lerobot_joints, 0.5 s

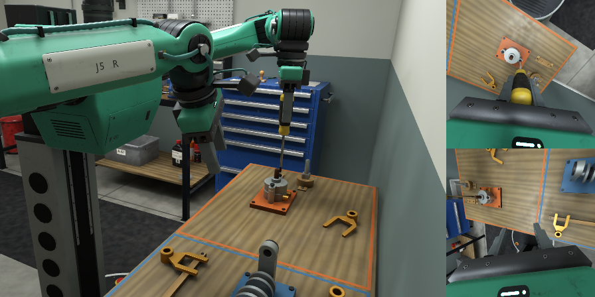R joints 99 71 -86 131 103 -73 56, 448 -232 193, 16 39 -91, 11 -92 -38, 52. L joints 108 24 -95 101 -74 90 86, 539 41 217, 1 0 -100, -17 99 0, 29. Torso joints 606. Base. Camera 616 -777 398, -26 91 -32, 96 29 4
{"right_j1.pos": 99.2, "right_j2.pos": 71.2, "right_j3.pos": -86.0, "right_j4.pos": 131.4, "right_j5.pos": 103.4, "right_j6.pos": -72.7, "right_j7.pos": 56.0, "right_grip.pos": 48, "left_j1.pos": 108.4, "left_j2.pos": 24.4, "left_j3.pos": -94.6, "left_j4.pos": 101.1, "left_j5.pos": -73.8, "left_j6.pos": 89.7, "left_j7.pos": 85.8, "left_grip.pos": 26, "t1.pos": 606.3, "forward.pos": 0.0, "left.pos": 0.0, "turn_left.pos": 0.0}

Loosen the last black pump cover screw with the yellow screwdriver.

{"right_j1.pos": 99.2, "right_j2.pos": 71.3, "right_j3.pos": -86.0, "right_j4.pos": 131.4, "right_j5.pos": 103.4, "right_j6.pos": -72.7, "right_j7.pos": 56.0, "right_grip.pos": 48, "left_j1.pos": 103.9, "left_j2.pos": 24.9, "left_j3.pos": -88.9, "left_j4.pos": 101.3, "left_j5.pos": -76.8, "left_j6.pos": 93.2, "left_j7.pos": 16.9, "left_grip.pos": 0, "t1.pos": 606.3, "forward.pos": 0.0, "left.pos": 0.1, "turn_left.pos": 0.0}
